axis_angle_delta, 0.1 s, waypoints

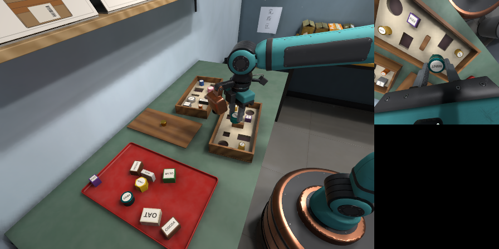R 535 -85 128, 0 1 -100, -60 80 0, 38. Base. Camera 574 490 584, 20 -72 -66, -98 -20 -7

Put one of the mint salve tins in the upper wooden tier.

position: -2.9 -5.7 0.0; rotation: -0.68 0.43 -0.59 0.7; gripper: 2.8
